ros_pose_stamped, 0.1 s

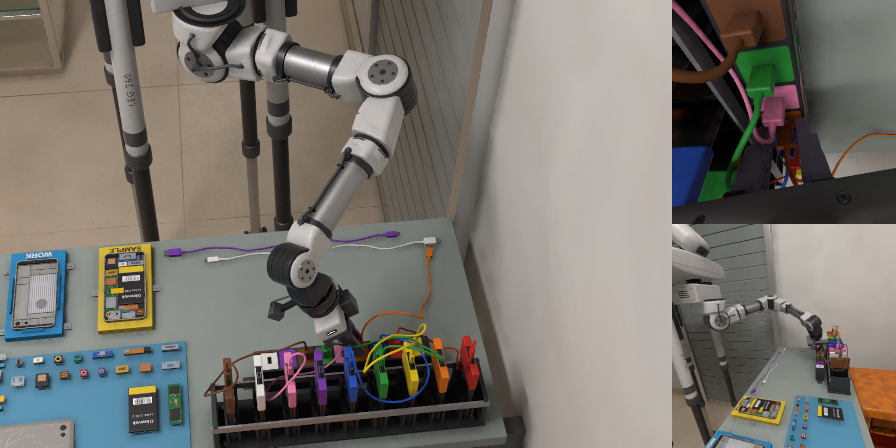R 790 102 94, 22 44 -87, -97 18 -16, 23. Base. Camera 1721 -282 1624, -60 22 -77, 31 95 3
pose: {position: {x: 0.7903, y: 0.1019, z: 0.0941}, orientation: {x: -0.635, y: 0.729, z: 0.096, w: 0.237}}
gripper: {position: 0.0227}
base: {forward: 0.0000, left: 0.0000, turn_left: 0.000}

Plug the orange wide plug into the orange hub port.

pose: {position: {x: 0.7914, y: 0.1039, z: 0.0978}, orientation: {x: -0.640, y: 0.746, z: 0.048, w: 0.179}}
